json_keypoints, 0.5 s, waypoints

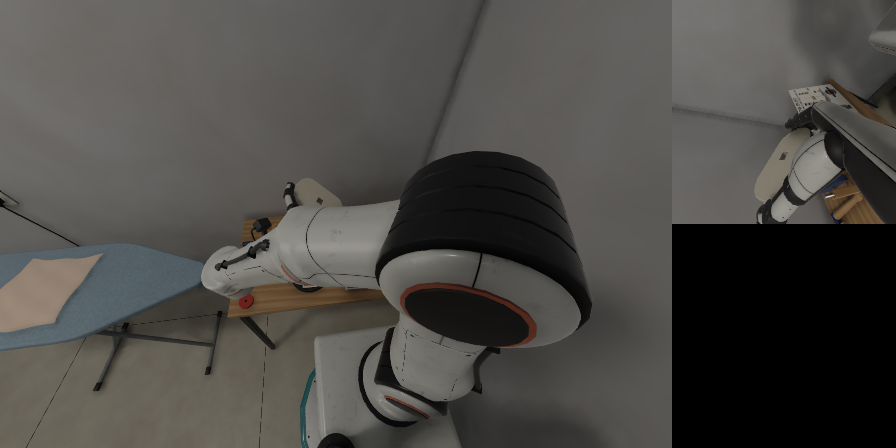R 468 134 489, 97 -25 3, -20 -85 -48, 136, tips 19 -19 172, 31 153 175, 6 149 178, -21 177 161, -49 161 136. Base. Camera 17 148 920, 64 -8 -76, -13 -99 0
{"arm": {"points": [351.8, 163.1, 485.7, 483.8, 200.3, 526.9, 452.3, 66.7, 452.1], "thumb": [19.3, -19.4, 171.7], "index": [30.8, 153.4, 175.0], "middle": [6.0, 149.1, 178.2], "ring": [-20.7, 176.6, 160.9], "little": [-48.6, 161.0, 136.1]}, "base": [0.0, 0.0, 0.000]}

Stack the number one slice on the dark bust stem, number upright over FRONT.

{"arm": {"points": [321.2, 197.8, 459.1, 439.8, 276.8, 453.5, 441.3, 123.2, 440.7], "thumb": [19.4, -11.6, 173.8], "index": [31.5, 158.9, 172.4], "middle": [5.9, 140.1, 178.8], "ring": [-20.6, 176.5, 161.0], "little": [-49.5, 164.0, 133.4]}, "base": [0.0, -0.1, 0.000]}
